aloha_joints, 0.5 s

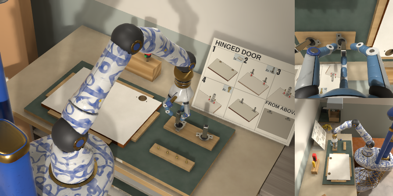R joints 7 35 -3 100 2 46 -80, 531 -78 98, -1 0 -100, 37 93 0, 39, tips 0 -28 147, 24 14 147, -24 14 147. Torso joints 576. Base. Camera -597 -817 1411, 57 46 -68, 65 -76 4
[0.129, 0.612, -0.047, 1.737, 0.042, 0.801, -1.390, 0.27, 0.000, -0.028, 0.147, 0.024, 0.014, 0.147, -0.024, 0.014, 0.147, 0.576, 0.000, 0.000, 0.000]

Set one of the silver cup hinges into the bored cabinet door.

[0.130, 0.628, -0.045, 1.743, 0.042, 0.777, -1.390, 0.24, 0.000, -0.025, 0.147, 0.021, 0.012, 0.147, -0.021, 0.012, 0.147, 0.576, 0.000, 0.000, 0.000]
